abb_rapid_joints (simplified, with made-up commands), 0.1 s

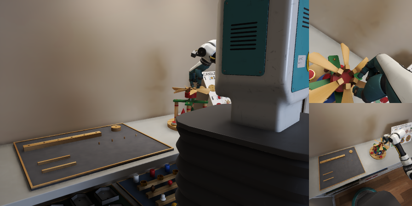R joints 27 45 99 36 -87 18, 519 -478 1029, 0 0 -100, 97 -24 0, 11, tips 15 28 125, 15 65 125, 6 44 74, -10 40 66, -21 39 60. Torso joints 377. Base. Camera -247 580 1205, 70 -69 -20, -70 -71 0
MoveAbsJ [26.9,45.0,99.2,35.6,-87.1,18.2], v10, fine, tool0;
g_MoveTo 10.8;
Set_thumb [14.7,28.4,124.5];
Set_index [15.4,64.7,125.0];
Set_middle [6.5,43.8,74.4];
Set_ring [-9.8,39.9,66.1];
Set_little [-21.0,38.9,59.6];
Set_torso [377.1];
Set_base [0.0,0.0,0.0];

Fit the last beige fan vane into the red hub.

MoveAbsJ [28.1,45.1,99.6,35.9,-88.6,18.2], v50, fine, tool0;
g_MoveTo 11.6;
Set_thumb [14.8,28.2,124.6];
Set_index [15.2,65.0,125.0];
Set_middle [5.7,43.7,74.5];
Set_little [-21.5,39.0,59.0];
